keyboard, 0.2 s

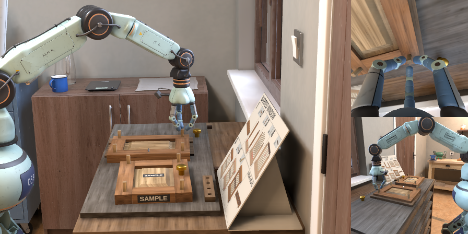R 11 585 2038, 0 100 1, 72 0 69, 19, tips 0 -18 147, 15 9 147, -15 9 147. Base. Camera 672, -1 26 97, 100 2 0

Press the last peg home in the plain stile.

> d9 r4 w8
